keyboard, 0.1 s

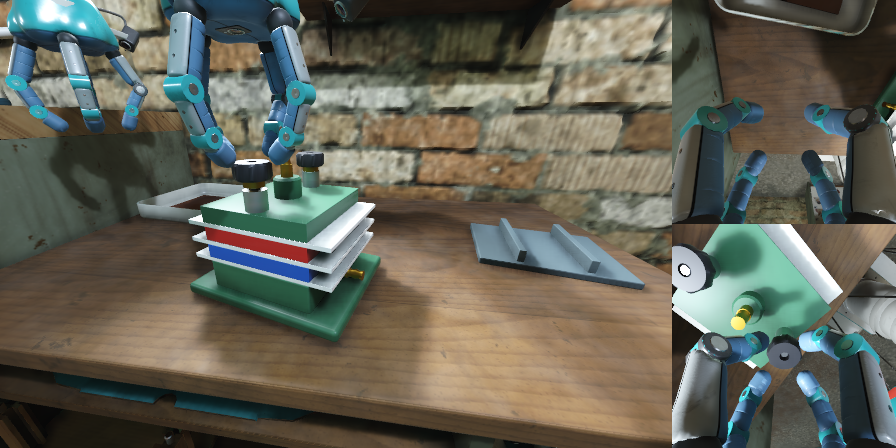R -68 19 210, 0 100 0, -40 0 -92, 38, tips 0 -26 123, 26 0 123, 0 26 123, -26 0 123. L -296 1 340, 0 100 -1, 78 1 63, 49, tips 0 31 123, 31 0 123, 0 -31 123, -32 0 123. Base. Head 10 22. Camera 172, 0 37 93, 100 0 0

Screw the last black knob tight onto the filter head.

R> f1 q13 x1 L> x1
